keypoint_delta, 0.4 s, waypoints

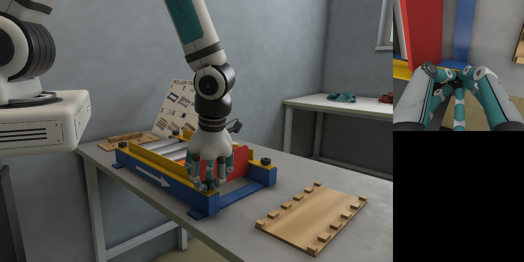R 23 295 628, -5 98 19, -14 18 -97, 18, tips 0 -20 143, 15 -8 145, 13 7 144, -8 15 145, -23 2 147. Base. Camera 378, 0 26 97, 100 2 0

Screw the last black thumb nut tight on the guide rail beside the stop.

R497500502498503487500498515t500504499i493508495m490499496r502489495l514494494 B500500500
